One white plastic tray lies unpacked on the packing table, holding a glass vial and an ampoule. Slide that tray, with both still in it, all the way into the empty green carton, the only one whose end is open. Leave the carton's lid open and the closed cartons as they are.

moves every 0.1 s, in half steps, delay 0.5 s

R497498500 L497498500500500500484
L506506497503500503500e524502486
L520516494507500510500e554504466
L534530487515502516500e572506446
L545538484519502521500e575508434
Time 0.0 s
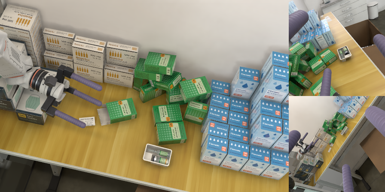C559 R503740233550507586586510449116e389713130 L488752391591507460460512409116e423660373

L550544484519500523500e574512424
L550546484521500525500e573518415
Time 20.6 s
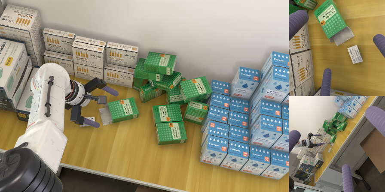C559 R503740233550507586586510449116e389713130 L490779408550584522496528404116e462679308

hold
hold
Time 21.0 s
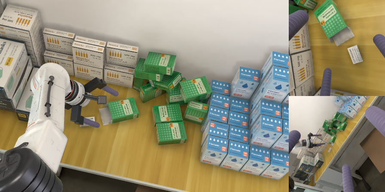C559 R503740233550507586586510449116e389713130 L490779408550584522496528404116e462679308

hold
hold
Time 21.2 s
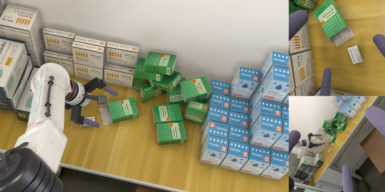C559 R503740233550507586586510449116e389713130 L490779408550584522496528404116e462679308

done
